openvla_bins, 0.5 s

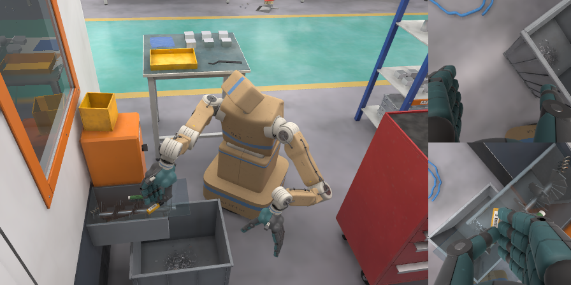R -256 238 1461, -32 81 50, -81 -51 30, 0, tips 0 -12 180, 43 7 183, 14 7 183, -14 7 183, -43 7 183. L 238 474 1658, -28 84 46, -87 -42 25, 156, tips 0 97 180, 43 -93 183, 14 -93 183, -14 -93 183, -43 -93 183. Camera 1884, 4 -75 -66

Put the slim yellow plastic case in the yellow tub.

130 126 129 125 147 123 56 128 115 129 128 142 128 128 142 128 128 142 128 128 142 128 128 128 128 128 128 128 255 128 128 128 128 128 128 128 128 128 128 128 128 128 128 128
